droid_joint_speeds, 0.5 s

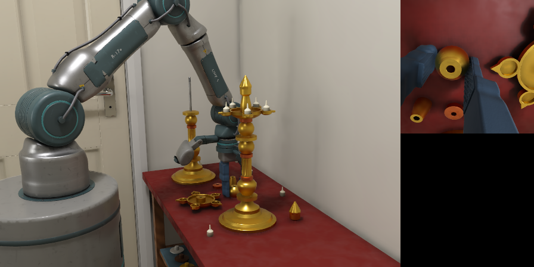R joints -16 47 105 1 28 -69, 546 147 16, -1 0 -100, -100 10 1, 41. Torso joints 127. Base. Camera -44 -1100 520, 36 90 -22, 92 -38 -3

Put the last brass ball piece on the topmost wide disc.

[0.00, -0.02, 0.01, -0.01, -0.01, 0.01, 0.65, 0.000, 0.000, 0.000, 0.000]
